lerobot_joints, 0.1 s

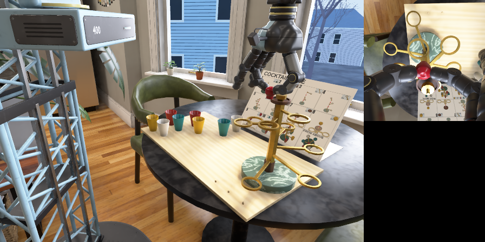R joints 6 35 12 123 -14 23 -110, 613 70 329, -1 0 -100, -60 80 1, 19, tips 0 -24 158, 30 98 175, 0 19 160, -30 95 176. Torso joints 737. Base. Camera 452 -563 513, -11 91 -41, 99 12 -1
{"j1.pos": 6.4, "j2.pos": 34.7, "j3.pos": 12.5, "j4.pos": 122.8, "j5.pos": -14.4, "j6.pos": 23.1, "j7.pos": -109.8, "grip.pos": 13, "thumb_x.pos": 0.0, "thumb_y.pos": -23.6, "thumb_z.pos": 157.7, "index_x.pos": 30.3, "index_y.pos": 98.3, "index_z.pos": 175.3, "middle_x.pos": 0.0, "middle_y.pos": 18.8, "middle_z.pos": 160.4, "ring_x.pos": -30.3, "ring_y.pos": 94.9, "ring_z.pos": 176.1, "t1.pos": 737.2, "forward.pos": 0.0, "left.pos": 0.0, "turn_left.pos": 0.0}

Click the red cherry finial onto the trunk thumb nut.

{"j1.pos": 4.0, "j2.pos": 33.9, "j3.pos": 13.2, "j4.pos": 117.8, "j5.pos": -12.6, "j6.pos": 28.9, "j7.pos": -107.4, "grip.pos": 3, "thumb_x.pos": 0.0, "thumb_y.pos": -8.8, "thumb_z.pos": 149.6, "index_x.pos": 30.3, "index_y.pos": 98.2, "index_z.pos": 175.3, "middle_x.pos": 0.0, "middle_y.pos": -6.1, "middle_z.pos": 145.0, "ring_x.pos": -30.3, "ring_y.pos": 94.7, "ring_z.pos": 176.1, "t1.pos": 737.2, "forward.pos": -0.1, "left.pos": -0.2, "turn_left.pos": 0.0}
